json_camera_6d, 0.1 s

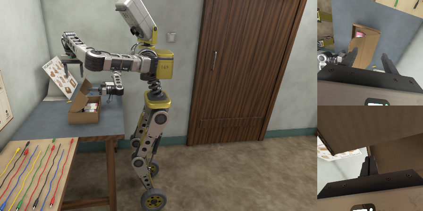R -487 -117 1440, -99 -5 -13, 10 38 -92, 2. L -487 -175 1182, -5 90 42, -98 4 -21, 70. Base. Camera 657, 5 -91 -41
{"right": {"position": [-0.487, -0.117, 1.440], "rotation": [-0.092, 0.924, 0.371, 0.104, 0.379, -0.919], "gripper": 0.002}, "left": {"position": [-0.487, -0.175, 1.182], "rotation": [0.212, 0.425, -0.880, -0.976, 0.044, -0.214], "gripper": 0.070}, "base": [0.000, 0.000, 0.000]}

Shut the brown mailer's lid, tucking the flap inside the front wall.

{"right": {"position": [-0.487, -0.117, 1.440], "rotation": [-0.094, 0.924, 0.371, 0.104, 0.379, -0.919], "gripper": 0.000}, "left": {"position": [-0.494, -0.189, 1.228], "rotation": [0.174, 0.418, -0.891, -0.983, 0.025, -0.180], "gripper": 0.070}, "base": [0.000, 0.000, 0.001]}
